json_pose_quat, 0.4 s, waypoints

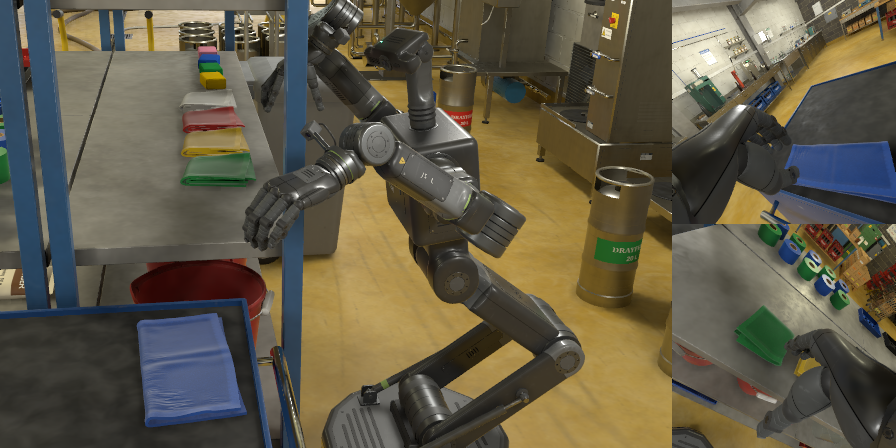R 366 53 1203, 0 0 -100, 100 0 0, 96, tips 15 -12 123, 21 106 124, 4 106 125, -13 107 122, -28 104 102. L 497 664 1160, 45 9 -89, -72 -55 -42, 29, tips 15 -25 125, 21 -69 125, 4 -69 126, -12 -70 122, -28 -72 109. Camera 613 1816 1675, -18 -90 -39, -98 18 3
{"right": {"position": [0.366, 0.053, 1.203], "rotation": [0.001, 0.708, 0.706, 0.001], "gripper": 0.096, "thumb": [0.015, -0.012, 0.123], "index": [0.021, 0.106, 0.124], "middle": [0.004, 0.106, 0.125], "ring": [-0.013, 0.107, 0.122], "little": [-0.028, 0.104, 0.102]}, "left": {"position": [0.497, 0.664, 1.160], "rotation": [0.150, -0.861, 0.449, -0.183], "gripper": 0.029, "thumb": [0.015, -0.025, 0.125], "index": [0.021, -0.069, 0.125], "middle": [0.004, -0.069, 0.126], "ring": [-0.012, -0.070, 0.122], "little": [-0.028, -0.072, 0.109]}}

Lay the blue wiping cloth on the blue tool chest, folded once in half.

{"left": {"position": [0.479, 0.642, 1.176], "rotation": [0.129, -0.857, 0.466, -0.178], "ring": [-0.012, -0.069, 0.122]}}
